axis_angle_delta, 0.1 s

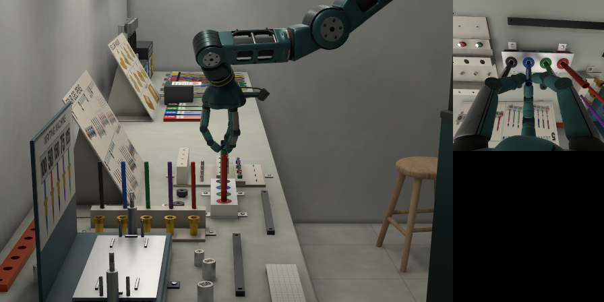R 277 447 136, 0 0 -100, -58 82 0, 11, tips 0 -14 152, 13 7 152, -12 7 153. Base. Camera -1227 1226 564, 86 -45 -25, -46 -89 1

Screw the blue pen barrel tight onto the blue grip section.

position: -0.1 0.0 0.0; rotation: 0.02 0.02 1.00 26.9; gripper: 1.7; thumb: 0.0 -0.4 0.0; index: 0.3 0.2 0.0; middle: -0.4 0.2 0.0
base: 0.0 0.0 0.0
